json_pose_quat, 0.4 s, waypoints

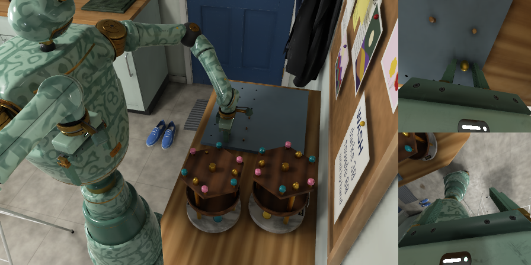R 273 -200 419, 0 0 -100, 0 -100 0, 110. L 422 352 31, 0 0 -100, 14 -99 0, 36. Base. Camera 744 -541 1016, -32 63 -71, 91 41 -5
{"right": {"position": [0.273, -0.200, 0.419], "rotation": [0.000, 1.000, 0.000, -0.001], "gripper": 0.110}, "left": {"position": [0.422, 0.352, 0.031], "rotation": [0.001, -0.997, -0.072, 0.000], "gripper": 0.036}, "base": [0.000, 0.000, 0.000]}

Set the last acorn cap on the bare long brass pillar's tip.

{"left": {"position": [0.421, 0.352, 0.031], "rotation": [0.001, -0.997, -0.072, -0.001], "gripper": 0.000}}
